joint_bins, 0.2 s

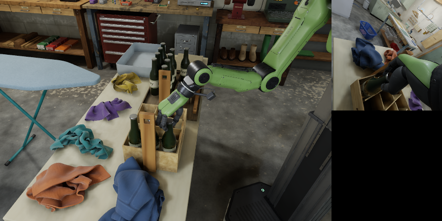R joints 22 -1 87 -71 -15, 608 -155 218, 3 -14 -99, 98 21 0, 20, tips 15 28 124, 24 65 126, 6 63 125, -10 43 55. Torso joints 931. Base. Camera 815 434 773, -25 -75 -61, -95 31 1

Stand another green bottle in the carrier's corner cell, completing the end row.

128 128 126 130 128 14 128 128 128 128 128 128 128 128 128 128 128 128 128 128 128 128
